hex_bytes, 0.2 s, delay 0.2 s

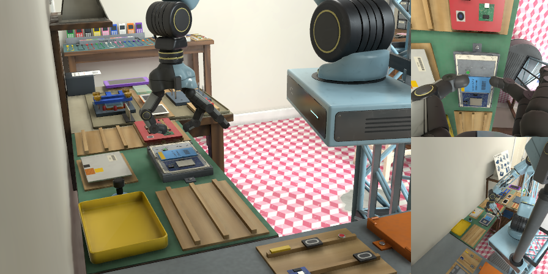R -91 374 1124, -1 100 1, 96 0 29, 40, tips 0 -33 158, 30 124 157, 0 30 161, -30 124 157. Base. Camera 442, -1 33 94, 100 4 0

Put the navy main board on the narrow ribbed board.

63C7E283A800800800BC7800800800800800800800800800800800800800800800
